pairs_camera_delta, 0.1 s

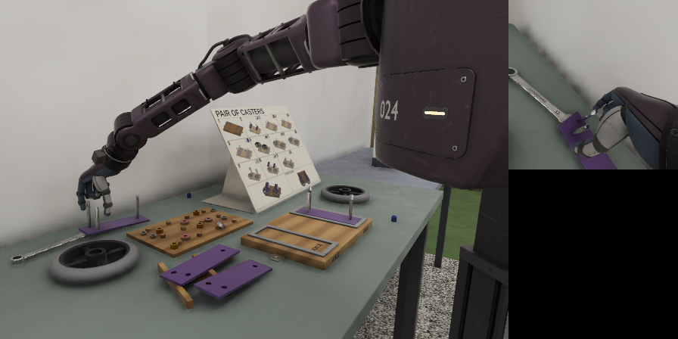R -356 86 785, -4 99 17, -91 -10 41, 41, tips 13 3 105, 12 76 105, 5 37 62, -8 33 56, -18 32 50. Base. Camera 307, 1 -98 -21

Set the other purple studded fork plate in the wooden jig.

position x=+8 y=+4 z=+10 rotation rx=-0.2 ry=+5.1 rz=+0.8 grip=+1 thumb thumb_x=+0 thumb_y=-1 thumb_z=+0 index index_x=+0 index_y=+1 index_z=+0 middle middle_x=+0 middle_y=+0 middle_z=+0 little little_x=+0 little_y=+0 little_z=-1 | base forward=+0 left=+0 turn_left=+0.0
